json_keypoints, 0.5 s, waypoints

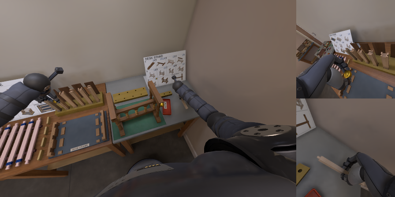R 522 -442 85, 5 5 -100, -6 -100 -5, 10, tips 15 35 124, 24 59 126, 7 60 125, -10 42 57, -22 41 51. L 597 369 314, 1 2 -100, -62 -79 -2, 19, tips 14 -26 124, 23 -60 125, 6 -61 125, -10 -42 56, -22 -42 51. Base. Head -18 55. Camera 119 -22 809, 55 -17 -82, -30 -95 0
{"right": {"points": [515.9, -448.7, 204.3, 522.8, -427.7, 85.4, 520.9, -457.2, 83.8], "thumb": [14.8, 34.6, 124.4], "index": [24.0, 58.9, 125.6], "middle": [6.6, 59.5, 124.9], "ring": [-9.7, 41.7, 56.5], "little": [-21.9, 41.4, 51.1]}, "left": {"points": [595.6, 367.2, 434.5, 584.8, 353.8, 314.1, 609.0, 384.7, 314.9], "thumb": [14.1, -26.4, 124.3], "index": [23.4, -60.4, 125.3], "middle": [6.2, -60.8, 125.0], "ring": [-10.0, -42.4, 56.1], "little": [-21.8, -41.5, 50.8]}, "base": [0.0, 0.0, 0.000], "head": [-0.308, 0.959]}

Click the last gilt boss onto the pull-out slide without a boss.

{"right": {"points": [497.3, -445.2, 312.1, 512.2, -400.1, 201.4, 517.0, -418.8, 196.2], "thumb": [16.1, 43.6, 121.6], "index": [23.3, 54.8, 124.4], "middle": [6.3, 55.3, 123.2], "ring": [-10.7, 42.7, 55.5], "little": [-21.6, 41.6, 50.6]}, "left": {"points": [595.5, 367.1, 434.7, 589.2, 359.7, 314.5, 604.3, 378.9, 315.0], "thumb": [15.5, -41.3, 120.3], "index": [21.9, -51.5, 122.3], "middle": [5.6, -53.9, 122.1], "ring": [-10.5, -41.9, 56.7], "little": [-21.1, -40.7, 51.4]}, "base": [-0.1, 0.0, 0.000], "head": [-0.306, 0.960]}
